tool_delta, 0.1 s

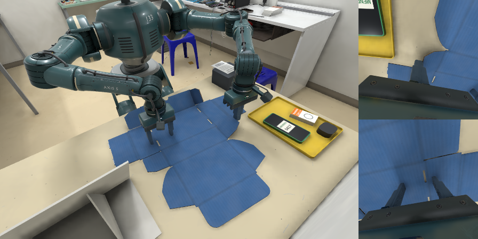R -100 503 456, 0 100 0, -88 0 -48, 70. L 184 473 510, 1 100 1, -89 1 -46, 0. Base. Camera 518, -4 68 73, 100 7 0

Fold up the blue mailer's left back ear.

R497500513501498500501 L501537482499500500501 B500500500
